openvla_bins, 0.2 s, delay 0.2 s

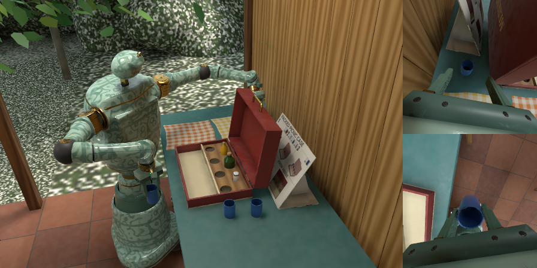R -210 239 1520, 7 85 52, -78 37 -51, 51. L 319 -125 2046, 11 97 -22, -99 10 -6, 76. Base. Camera 1155, -6 -85 -52

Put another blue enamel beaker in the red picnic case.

128 128 128 128 128 128 95 132 155 129 126 123 124 182 128 128 128
